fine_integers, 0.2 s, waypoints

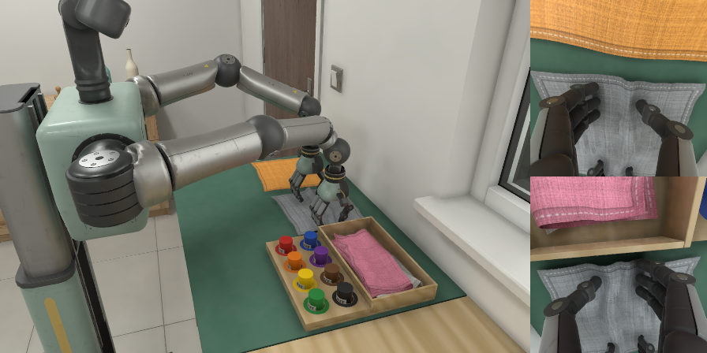R 636 71 18, -1 0 -100, -100 0 1, 49, tips 0 -34 145, 23 34 147, 0 33 147, -23 33 147. L 633 254 18, -1 0 -100, 100 -1 -1, 51, tips 0 35 145, 23 -36 147, 0 -34 146, -23 -35 146. Base. Camera 174 -890 721, 23 86 -46, 96 -27 -2
63592,7099,1817,22167,-22136,-176,4943,0,-3440,14457,2303,3352,14661,0,3273,14665,-2303,3258,14652,63293,25365,1797,-22243,-22053,47,5099,0,3452,14491,2303,-3645,14650,0,-3417,14637,-2303,-3498,14640,0,0,0

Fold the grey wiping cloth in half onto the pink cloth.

63565,7095,1493,22144,-22117,-230,2809,0,-1991,14152,2303,2555,14563,0,2525,14564,-2303,2527,14552,63426,25385,1578,-22305,-22092,6,2909,0,1818,14131,2303,-2691,14548,0,-2649,14530,-2303,-2634,14535,-1,20,-4
